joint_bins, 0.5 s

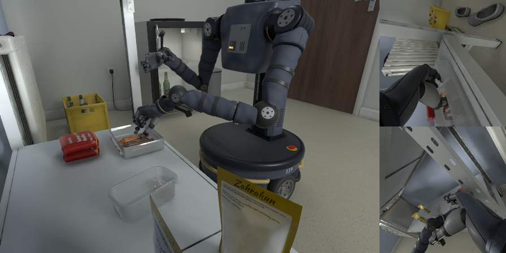R joints -5 25 12 133 82 -58 51, 427 -141 670, 3 99 -11, 100 -4 -3, 96, tips 15 -12 123, 21 106 124, 4 106 125, -13 107 122, -28 104 102. L joints 27 12 -43 92 28 -50 -56, 583 -22 418, 66 4 -75, -8 100 -2, 25, tips 15 -19 125, 15 -74 125, 6 -44 75, -10 -40 66, -21 -40 59. Torso joints 299. Camera 841 804 781, -47 -80 -37, -86 51 -2

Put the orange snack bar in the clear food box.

128 128 128 128 128 128 128 255 128 128 128 128 128 128 128 128 128 128 128 128 128 128 128 128 127 122 124 117 134 141 67 128 128 128 128 128 128 128 128 128 128 128 128 128 128 128 128
